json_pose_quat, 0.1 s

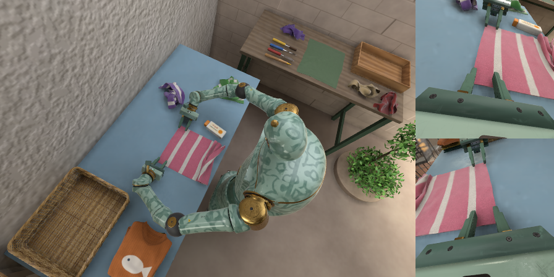R 571 -119 19, -1 86 -50, 100 0 -1, 36. L 574 130 20, 0 -87 -50, -100 0 1, 36. Base. Camera 295 417 1148, 8 -43 -90, -90 -42 12
{"right": {"position": [0.571, -0.119, 0.019], "rotation": [0.355, -0.614, -0.613, -0.349], "gripper": 0.036}, "left": {"position": [0.574, 0.130, 0.020], "rotation": [0.356, 0.613, -0.611, 0.352], "gripper": 0.036}, "base": [0.000, 0.000, 0.000]}

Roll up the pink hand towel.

{"right": {"position": [0.571, -0.119, 0.016]}, "left": {"position": [0.574, 0.131, 0.017]}}
